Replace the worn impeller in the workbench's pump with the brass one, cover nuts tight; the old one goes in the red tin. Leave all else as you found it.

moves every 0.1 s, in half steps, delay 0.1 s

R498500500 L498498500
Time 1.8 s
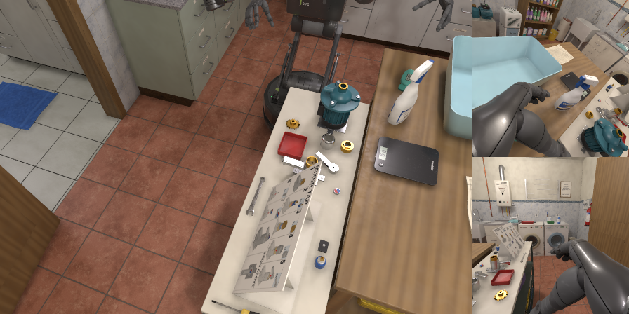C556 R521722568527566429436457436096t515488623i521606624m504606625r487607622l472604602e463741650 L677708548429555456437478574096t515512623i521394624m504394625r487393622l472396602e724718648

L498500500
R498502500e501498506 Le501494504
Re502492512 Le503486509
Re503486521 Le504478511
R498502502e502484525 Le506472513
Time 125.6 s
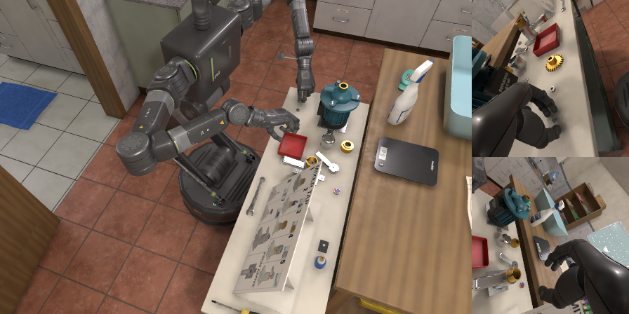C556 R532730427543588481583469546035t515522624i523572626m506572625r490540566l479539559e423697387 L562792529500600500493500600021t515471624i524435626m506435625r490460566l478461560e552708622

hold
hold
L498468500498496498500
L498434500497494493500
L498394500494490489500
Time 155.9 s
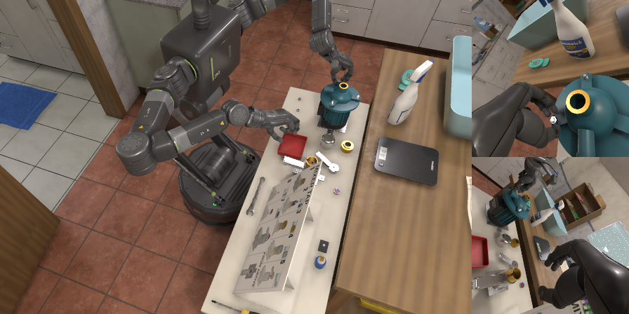C556 R532730426543588482583469546035t515522624i523572626m506572625r490540566l479539559e423696387 L595752512499600500400499491020t515470624i524436625m507436625r490461563l478460557e571680586

L500500502498614500500
L500500502498604500500
L502500502500594500500t500497500i500502500m500502500
L502502502498566500500t500493500i500505500m500505500
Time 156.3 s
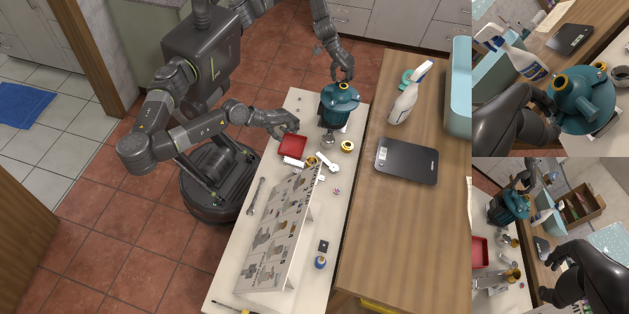C556 R532730427543588482583469546035t515522624i523572626m506572625r490540566l479539559e423697387 L595752512500600501421499561020t515471625i524436625m507436625r490460565l479461560e565689605

L502500500498534500500i500505500m500505500
Lt500494500i500506500m500506500
Lt500499500i500506500m500506500
Li500506500m500506500
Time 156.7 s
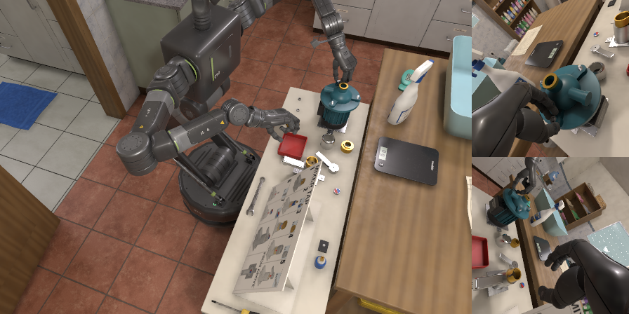C556 R532730427543588481583469546035t515522624i523572626m506572625r490540566l479539559e423697387 L595752513500600500443500582010t515466625i524441626m507441626r490460566l479461560e563692608

Lt501494498i500501499m500502499
Lt501489497i499502499m499503498r500499499l500500499
L498500502500498500500t501488497r500500497l500500497
L498498500500472500500t501490497i499503499e505502495
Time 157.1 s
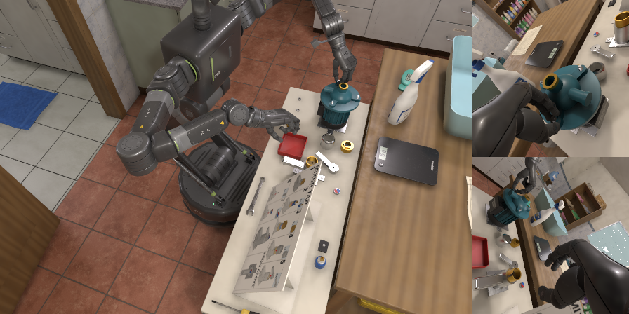C556 R532730426543588482583469546035t515522624i523572626m506572625r490540566l479539559e423697387 L595752513500600500443500582007t514465625i524443626m506444626r490460565l479461559e563692608

L500498498500438500500m500503498r500500497l501500497e515512482
L500498498500408500500t501492498i499504498r500500497e528522462
L500500498500390500500l500499498
L500498498500380500500r500499498l500499498
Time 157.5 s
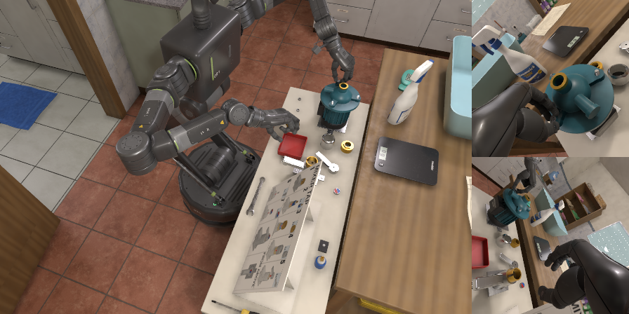C556 R532730427543588481583469546035t515522624i523572626m506572625r490540566l479539559e423696387 L595752513500600500415500552006t514464625i524443625m506443625r491460561l479460555e565694605

L502498498500376500500e544472388
L502498498502372500500r499499498l500499498e540464377
L502498500502372500500r499499499
L500498500502372500500e520468376
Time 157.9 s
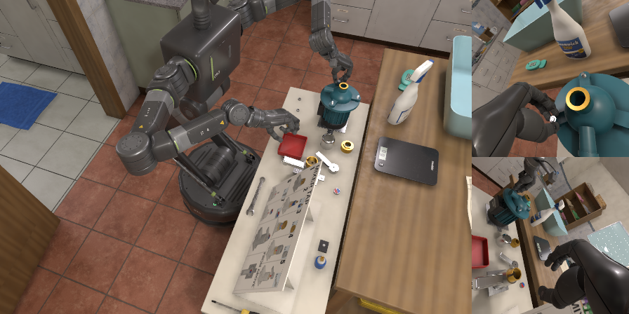C556 R532730426543588481583469546035t515522624i523572626m506572625r490540566l479539559e423696387 L595752513499600499403499475006t514465625i524443625m506443625r490459559l479459553e573691588

L500500500502374500500e506452386
L502498502504374501500e497446394
L502498502502374500500e492460408
L502498502502384500500t506491498r500499499e491472428
